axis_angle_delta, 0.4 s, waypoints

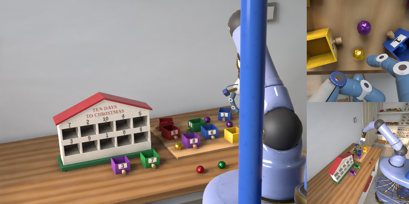R 612 -214 70, 22 -8 -97, 91 -34 24, 36, tips 0 28 102, 21 12 147, -21 12 147. Base. Camera -856 625 683, 90 -29 -32, -32 -95 -5

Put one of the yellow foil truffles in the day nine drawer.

position: 0.2 0.1 -3.9; rotation: -0.33 0.58 0.74 0.1; gripper: 3.5; thumb: 0.0 0.0 0.0; index: 0.0 0.0 0.0; middle: 0.0 0.0 0.0
